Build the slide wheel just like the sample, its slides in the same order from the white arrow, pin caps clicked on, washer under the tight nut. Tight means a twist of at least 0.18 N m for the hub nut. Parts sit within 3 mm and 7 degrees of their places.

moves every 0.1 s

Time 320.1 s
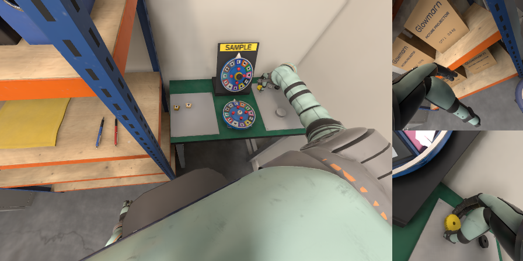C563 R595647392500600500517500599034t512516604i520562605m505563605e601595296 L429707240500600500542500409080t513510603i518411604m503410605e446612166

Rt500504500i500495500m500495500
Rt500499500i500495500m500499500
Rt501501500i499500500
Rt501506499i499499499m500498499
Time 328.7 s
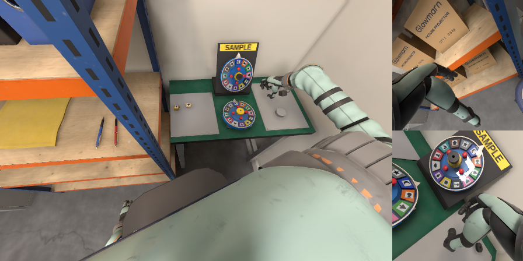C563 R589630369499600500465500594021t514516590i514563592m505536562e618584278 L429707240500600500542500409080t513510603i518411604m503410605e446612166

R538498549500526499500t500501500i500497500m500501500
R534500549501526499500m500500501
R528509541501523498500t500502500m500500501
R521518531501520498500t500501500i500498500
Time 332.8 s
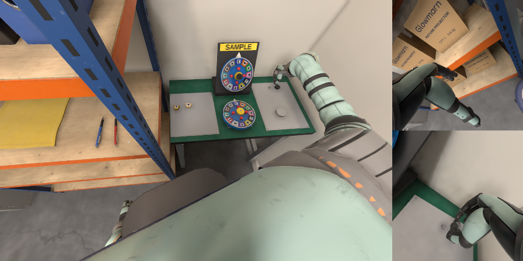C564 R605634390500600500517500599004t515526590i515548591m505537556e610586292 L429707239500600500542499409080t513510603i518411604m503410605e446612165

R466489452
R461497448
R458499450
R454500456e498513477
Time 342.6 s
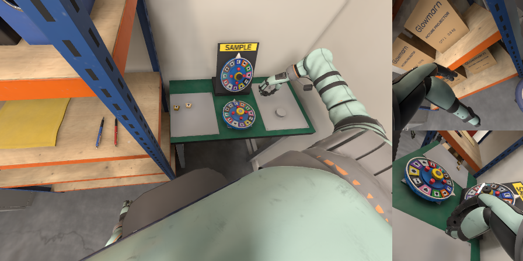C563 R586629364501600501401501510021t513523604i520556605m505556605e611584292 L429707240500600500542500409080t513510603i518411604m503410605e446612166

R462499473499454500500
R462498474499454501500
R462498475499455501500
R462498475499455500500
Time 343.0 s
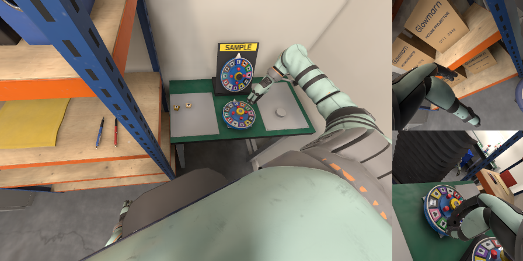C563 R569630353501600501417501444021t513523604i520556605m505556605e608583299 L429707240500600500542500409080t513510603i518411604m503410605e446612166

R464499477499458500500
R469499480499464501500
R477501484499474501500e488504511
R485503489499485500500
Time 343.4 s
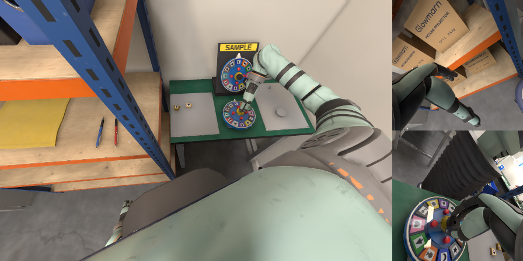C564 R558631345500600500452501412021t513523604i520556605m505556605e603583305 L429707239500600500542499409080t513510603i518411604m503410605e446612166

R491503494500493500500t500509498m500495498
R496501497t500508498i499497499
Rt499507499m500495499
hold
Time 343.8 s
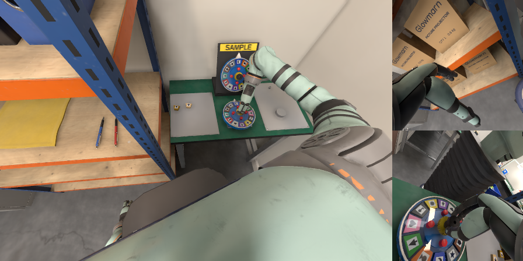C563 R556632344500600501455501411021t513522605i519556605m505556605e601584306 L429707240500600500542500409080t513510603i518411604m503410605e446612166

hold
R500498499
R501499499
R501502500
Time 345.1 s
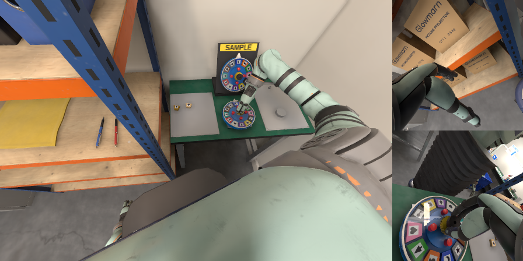C563 R556633345500600500433501426020t512522604i520555605m505556605e603586302 L429707240500600500542500409080t513510603i518411604m503410605e446612166

R499500498500547500500
R499500498500551500500
R499500498500552500500e510518456
R499500499501552501500
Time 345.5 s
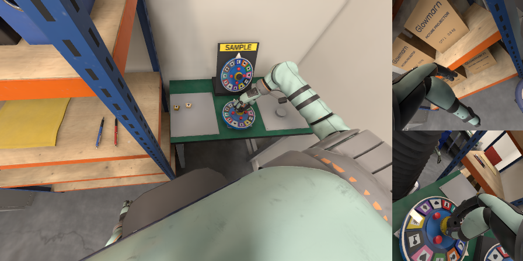C563 R556633344501600500400501495020t511522604i519554605m505555605e608593286 L429707240500600500542500409080t513510603i518411604m503410605e446612166

R499500499501552501500e503518456
R499500499501552500500t503512497i500498499e498518459
R499500499500552500500e492519463
R499500499501552500500e484522469
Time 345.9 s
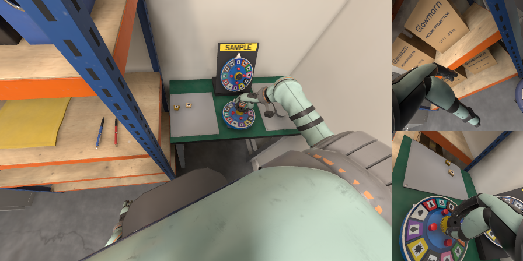C563 R556633344501600499426501567020t512523604i520555605m505556605e608601269 L429707240500600500542500409080t513510603i518411604m503410605e446612166

R498500499501552500500e475527474
R498500499501552501500
R498500500501552501500e454534489
R499499500500552500500
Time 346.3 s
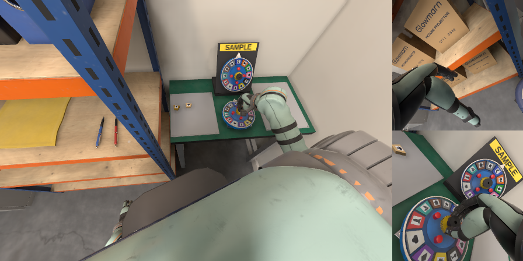C563 R556633345499600500496500600020t513523604i520555605m505556605e593613261 L429707240500600500542500409080t513510603i518411604m503410605e446612166

R499499500500552499500
R498500500500552499500e436521509
R498500500500549499500e451511516
R499499500500530499500
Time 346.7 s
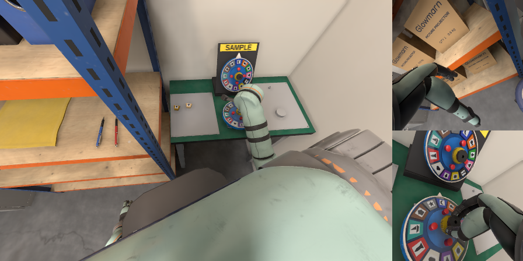C563 R556633345500600500563500578020t513524604i520556605m505557605e569623265 L429707240500600500542500409080t513510603i518411604m503410605e447612166

R499499499500511499500e490502505
hold
Rt502509498i499495499m500492497
R500498499
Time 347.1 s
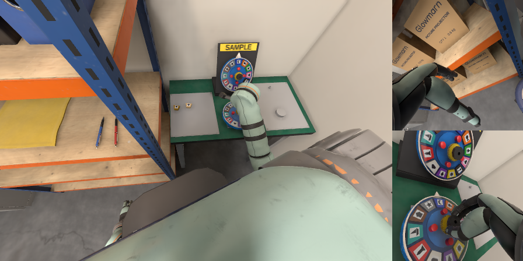C563 R556633345501600500567500575020t514524604i520556605m506557605e566623266 L429707240500600500542500409080t513510603i518411604m503410605e446612166

hold
hold
hold
R499499500500499500500t500508498i499496499m500493498
R499499500500496500500t500503499i500498500m500497499e512498501
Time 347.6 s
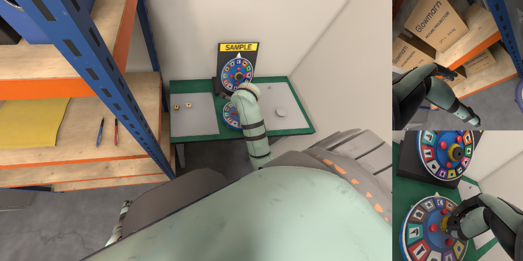C563 R556633345501600500565500576020t514523604i520556605m506557605e566623266 L429707240500600500542500409080t513510603i518411604m503410605e446612166

R499499500501489501500t500499500i500501500m500501500e526494499
R499499500500479501500i500501500m500501500
R500499500500464500500t500498500i500502500m500502500
R500499500500450500500i500502500
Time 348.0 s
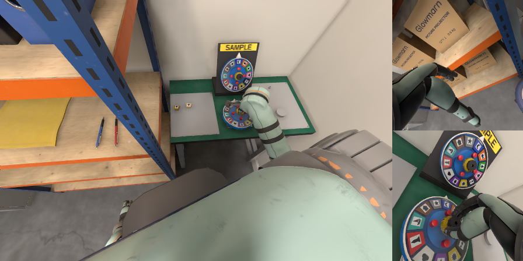C563 R556633345501600500537499593024t514521604i520557605m506559606e584618265 L429707240500600500542500409080t513510603i518411604m503410605e446612166

R501499499499444500500m500501500
R501499499499443501500i500500499
R501498499500443501500t500499500i500499500
R500497500500443501500i500501500e536452517
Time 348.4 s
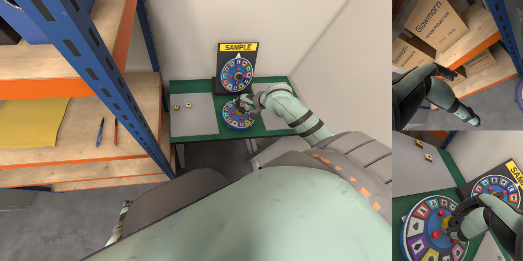C563 R555633344502600500444501583026t514520604i520558605m506560606e612596268 L429707240500600500542500409080t513510603i518411604m503410605e446612166

R500498501499444501500i500501501e521463525
R501498502499444501500t499499500
R500498501500444502500e498485535
R500497501500444501500
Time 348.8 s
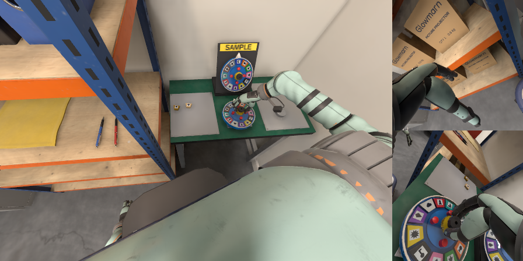C563 R556634344501600501401501512028t513519604i520559605m506560606e617584280 L429707240500600500542500409080t513510603i518411604m503410605e446612166

R499497501499443500500e484495543
R499497500499443500500
R499497500499443500500
R499498500499443500500
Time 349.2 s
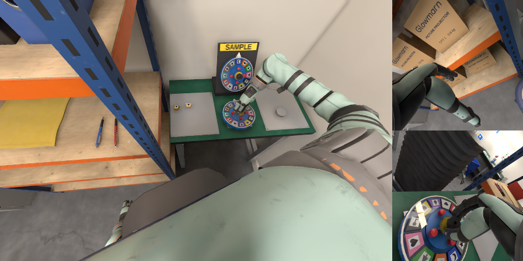C564 R556633344500600500427500432028t513519604i520559605m506560606e609581299 L429707239500600500542500409080t513510603i518411604m503410605e446612166

R499498501500443500500
R499497500500443499500
R499497500500443499500e478485530
R499497500501443499500e482476528
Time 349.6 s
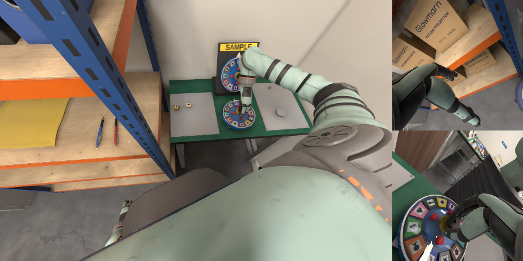C564 R556633344499600500505500400028t513519604i520559605m506560606e599577313 L429707239500600500542499409080t513510603i518411604m503410605e446612166

R499497500501443499500e485473524
R500498499500444499500e487476519
R500498499500444499500e491481513
R500497499500448499500
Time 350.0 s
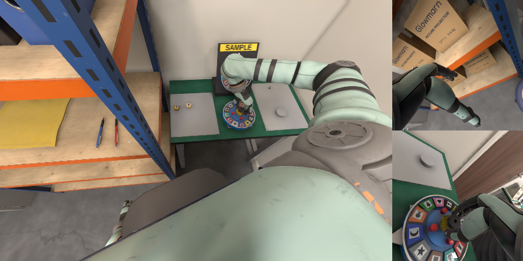C563 R556633345500600501573500432028t513519604i520559606m506560606e594567322 L429707239500600500542500409080t513510603i518411604m503410605e446612166

R499497499500468500500
R499498499500490500500
R500499499
hold
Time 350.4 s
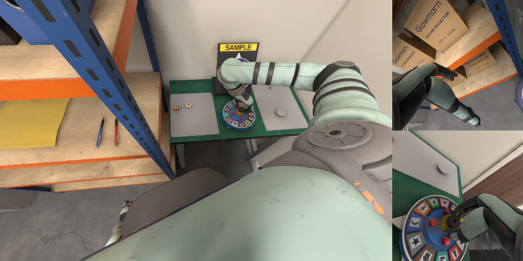C563 R556633345500600500590500456028t513519604i520559606m506560606e594567322 L429707240500600500542500409080t513510603i518411604m503410605e446612166

hold
hold
Rt500505500i500494500m500494500
hold
Rt500505500i500499500m500494500
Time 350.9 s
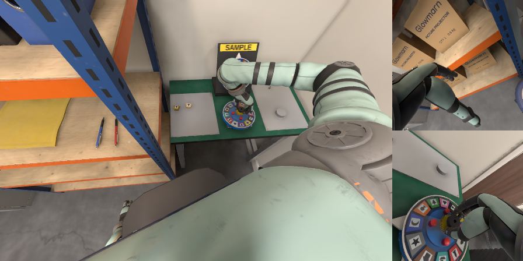C563 R556633345500600500589500455022t513522605i520557606m506556606e594567322 L429707240500600500542500409080t513510603i518411604m503410605e446612166

Rt500501500i500497499m500498499
Rt500505499i499495499m500497499
Rt501509497i499493498m499495497
R499498499500507500500t501508498m499495498
R500498499500519500500t501508498
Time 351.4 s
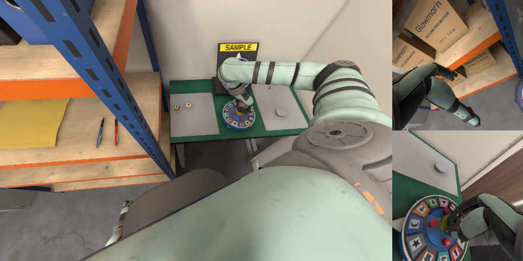C563 R556633344500600500585500448021t513523604i520556605m505555605e594567322 L429707240500600500542500409080t513510603i518411604m503410605e446612166

R500498499500533500500t501509498
R499498499500546500500
R499498499500553501500t501510497m500495498
R500498499501555501500i499493498
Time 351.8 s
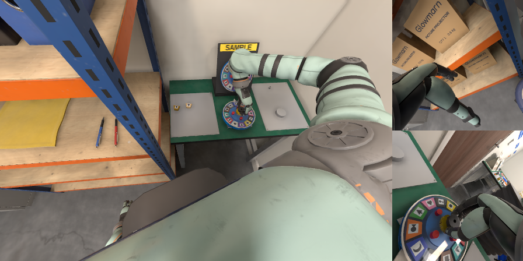C564 R556633344500600500529500404020t513523604i520556605m505555605e595564321 L429707239500600500542499409080t513510603i518411604m503410605e446612166

R500498499501555500500
R500498499500555500500
R500498499500556501500
R500498499501556501500
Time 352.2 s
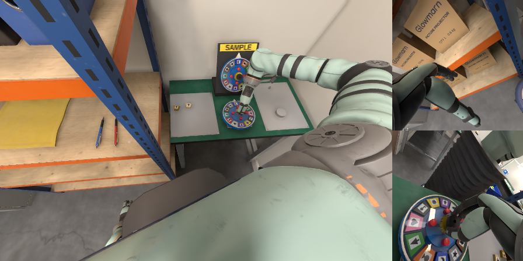C564 R556633345501600500446501416020t512522604i520555605m505554605e604561315 L429707239500600500542500409080t513510603i518411604m503410605e446612166

R499498498501555501500
R499498498501555501500
R499498498500555501500t502511498i499495499m500497499
R499498498501555501500e516467480
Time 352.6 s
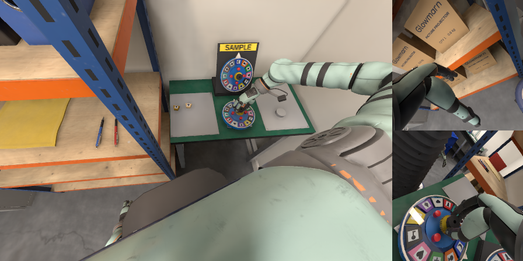C563 R556633345501600500401501486020t512522604i520555605m505554605e614552304 L429707240500600500542500409080t513510603i518411604m503410605e446612166

R499498498501546501500
R499498498501529501500
R498498498500517501500
R498499498500514500500
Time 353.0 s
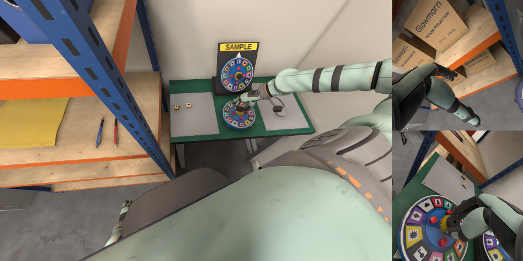C564 R556633345500600500404500529020t512522604i520555605m505554605e616542300 L429707239500600500542500409080t513510603i518411604m503410605e446612166

R499499498500514500500
R499498498500514500500
R499498498500514499500t503512497
R498498498500514500500
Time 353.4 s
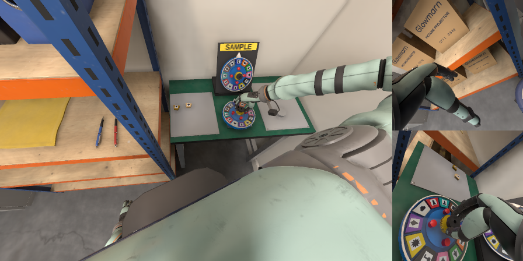C564 R556633345501600500413501550020t512522604i520555605m505555605e616538300 L429707239500600500542500409080t513510603i518411604m503410605e446612166

R498499498500514500500
R498499498500515500500
R498498498501516500500
R498498499501516500500
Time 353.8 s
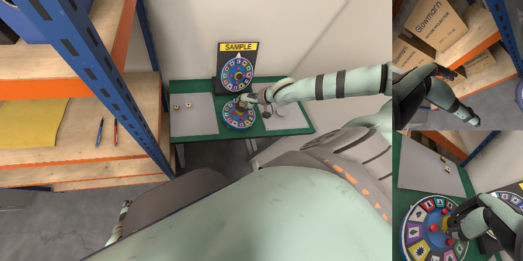C564 R556633344500600500427500569020t511522604i520555605m505555605e617539298 L429707239500600500542500409080t513510603i518411604m503410605e446612166

R498498499501516500500t505511497
R498499499500517500500
R499499500500519500500
R499499500500531500500
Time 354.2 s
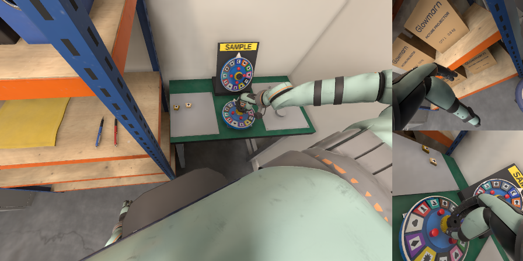C564 R556633344500600499451500587020t512522604i520555605m505555605e619543296 L429707239500600500542500409080t513510603i518411604m503410605e446612166

R499499500501547499500
R499499500501555499500
R499499499501557500500
R499499499500556499500e477565509
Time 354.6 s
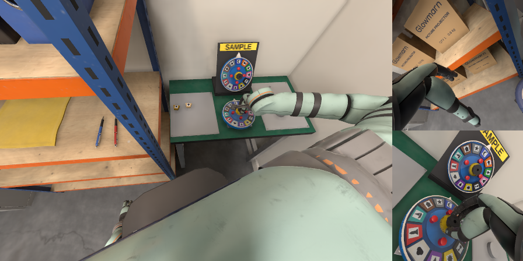C564 R556633345498600500531500595020t513522604i520556605m505555605e618566295 L429707240500600500542500409080t513510603i518411604m503410605e446612166

R498498499500553498500
R497498500500533498500i498493498
R497498500500512498500
hold
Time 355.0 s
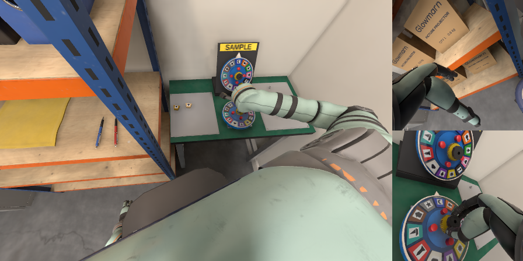C564 R556633345500600501567500575020t512523604i519556605m505555605e609582298 L429707240500600500542500409080t513510603i518411604m503410605e446612166

hold
R499498500500499500500t503509498i500494499m500497499
R499498499499496500500t501503500i500498500m500499500
R499498499499488499500t500499500i500501500m500501500
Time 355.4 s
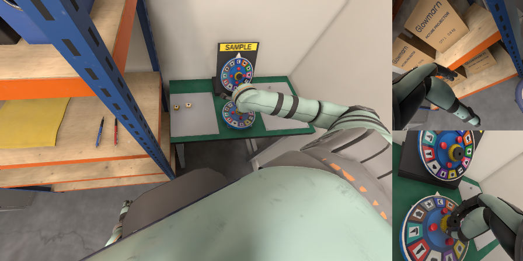C564 R556633345500600501563500578021t512522604i520557606m505556605e609581298 L429707240500600500542500409080t513510603i518411604m503410605e446612166

R499499500500479499500m500501500
R500499500500464499500t500498500i500502500m500502500
R500498499499450500500t500498500i500502500e525442491
R499498499499444500500m500501500
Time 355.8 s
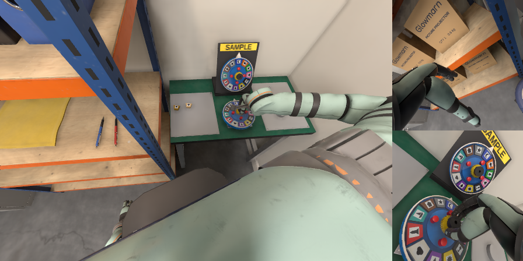C564 R556633345501600500507500600026t512520604i520559606m505558605e618566295 L429707240500600500542500409080t513510603i518411604m503410605e446612166

R499498499500443500500
R500498499500447501500
R500499498499451501500
R500498499499461500500
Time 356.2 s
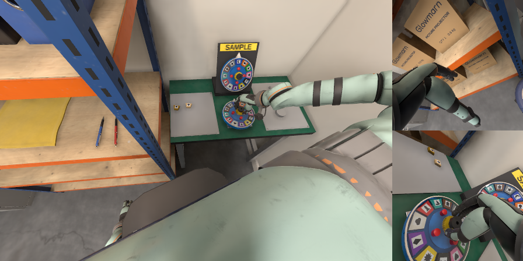C563 R556634344501600500435501576027t512519604i520559606m505559605e619544296 L429707240500600500542500409080t513510603i518411604m503410605e446612166

R501497501500475501500
R501497501500483501500
R500498500500485500500m500501500
R500498499500485500500
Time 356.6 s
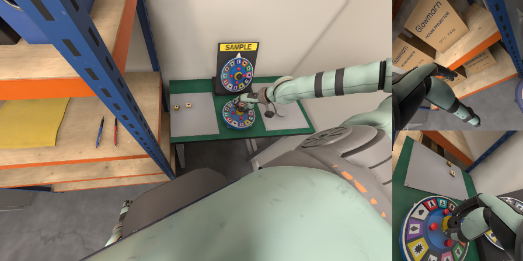C564 R556633344500600500417500555027t512519604i520559606m505559605e616538300 L429707240500600500542500409080t513510603i518411604m503410605e446612166

R500498500500485499500
R499499500500485499500m501500500
R499499499499481500500
R499498499499465500500
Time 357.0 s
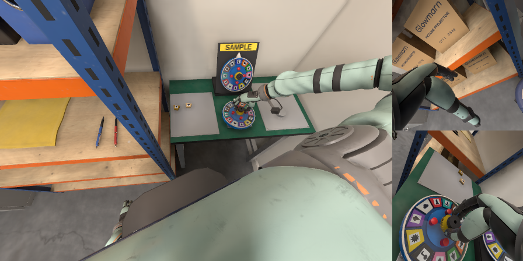C564 R556633345502600500404502528028t512519604i520559606m505559605e616540301 L429707240500600500542500409080t513510603i518411604m503410605e446612166

R498498499500450501500
R498498499500445501500
R499498499500444500500
R499498500500443499500
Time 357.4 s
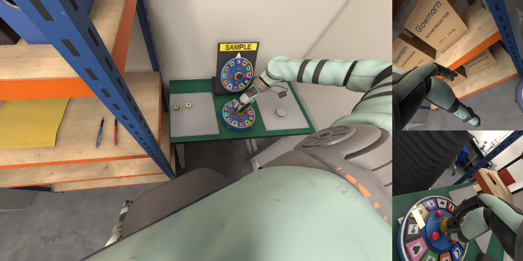C564 R556633344499600501415499447028t512519604i520559606m506559605e612553306 L429707239500600500542500409080t513510603i518411604m503410605e446612166

R499499500500443498500
R499499499500443498500
R499499499500443498500t500501500
R500498500500443498500
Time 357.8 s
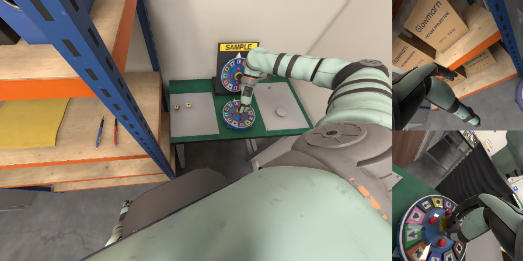C564 R556633344499600500486500401028t512518604i520559606m506559605e602562317 L429707239500600500542499409080t513510603i518411604m503410605e446612166

R500498500500444498500e476501519
R500498499501444498500
R499498499501443498500
R500498499501443499500
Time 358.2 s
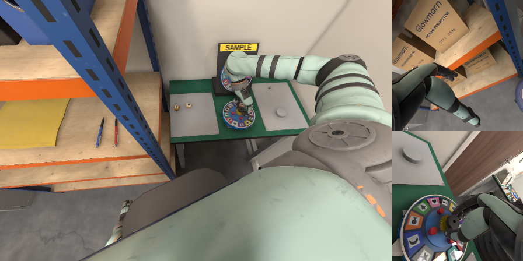C564 R556633344499600499567500425028t513519604i520559606m506559605e594563323 L429707239500600500542499409080t513510603i518411604m503410605e446612166

R500498500501449499500
R500498500501470499500
hold
hold
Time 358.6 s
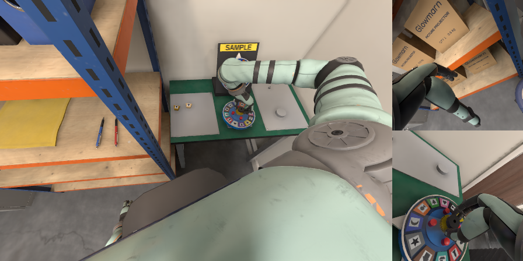C563 R556633345500600500589500455028t513519604i520559606m506559605e593565322 L429707240500600500542500409080t513510603i518411604m503410605e446612166

hold
Ri500498500m500499500
Rt500505500i500494500m500495500
Ri500494500m500495500
Ri500499499m500497500
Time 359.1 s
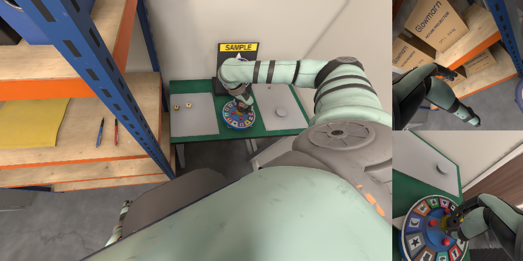C563 R556633345500600500589500455022t513522605i520557606m506556606e593565323 L429707240500600500542500409080t513510603i518411604m503410605e446612166

R499499499500499500500t500501500i500496499
Rt500505499i500494499m500497499
Rt501509498i499492499m500495498
Rt501511497i499491498m500494498
hold
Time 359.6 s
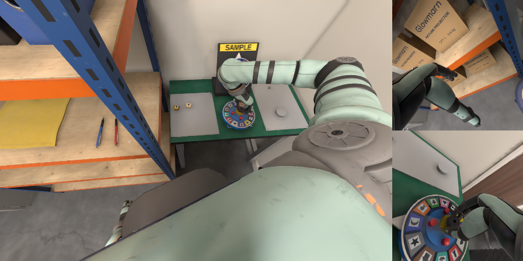C563 R556633345500600500590500455020t513523604i520556606m506555605e593565323 L429707240500600500542500409080t513510603i518411604m503410605e446612166

R499498500500508500500
R499498500500520500500
R500498499500535500500
R500498499501548500500
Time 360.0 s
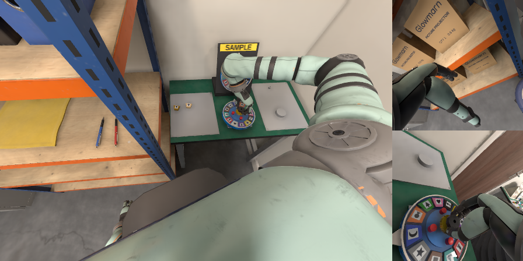C564 R556633344500600500565500424020t512523604i521556606m506555605e593563323 L429707239500600500542500409080t513510603i518411604m503410605e446612166

R500498499501554500500
R500498499500555500500
R500498499500556501500
R500498499500556501500
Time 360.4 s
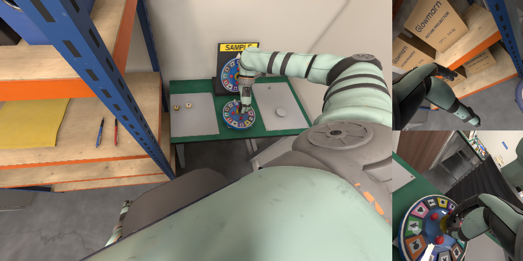C564 R556633344501600500496500400020t512523604i521555606m506555605e598561320 L429707239500600500542499409080t513510603i518411604m503410605e446612166

R500498499500556501500t503511497m499496498
R499498499501556500500
R499498498501556500500
R500498498501556501500
